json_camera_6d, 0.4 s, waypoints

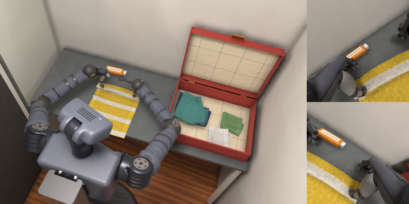R -103 -70 1766, -19 54 82, 30 -76 58, 66, tips 15 6 124, 21 87 125, 4 87 125, -12 87 122, -27 87 110. L -299 -127 1791, 3 62 79, -30 76 -58, 66, tips 15 -6 124, 21 -87 125, 4 -87 125, -13 -88 121, -28 -89 109. Base. Camera 1484, 7 -55 -83
{"right": {"position": [-0.103, -0.070, 1.766], "rotation": [-0.935, -0.354, 0.015, 0.298, -0.761, 0.576], "gripper": 0.066, "thumb": [0.015, 0.006, 0.124], "index": [0.021, 0.087, 0.125], "middle": [0.004, 0.087, 0.125], "ring": [-0.012, 0.087, 0.122], "little": [-0.027, 0.087, 0.110]}, "left": {"position": [-0.299, -0.127, 1.791], "rotation": [0.953, 0.218, -0.209, -0.300, 0.757, -0.580], "gripper": 0.066, "thumb": [0.015, -0.006, 0.124], "index": [0.021, -0.087, 0.125], "middle": [0.004, -0.087, 0.125], "ring": [-0.013, -0.088, 0.121], "little": [-0.028, -0.089, 0.109]}, "base": [0.000, 0.000, 0.000]}

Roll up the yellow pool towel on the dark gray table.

{"right": {"position": [-0.106, -0.063, 1.761], "rotation": [-0.936, -0.351, 0.019, 0.300, -0.770, 0.564], "gripper": 0.066, "thumb": [0.015, 0.006, 0.124], "index": [0.021, 0.086, 0.125], "middle": [0.004, 0.087, 0.125], "ring": [-0.012, 0.088, 0.122], "little": [-0.028, 0.091, 0.109]}, "left": {"position": [-0.302, -0.120, 1.785], "rotation": [0.953, 0.217, -0.212, -0.301, 0.762, -0.574], "gripper": 0.066, "thumb": [0.015, -0.006, 0.124], "index": [0.021, -0.087, 0.125], "middle": [0.004, -0.088, 0.125], "ring": [-0.013, -0.088, 0.121], "little": [-0.027, -0.089, 0.110]}, "base": [0.000, 0.000, 0.000]}
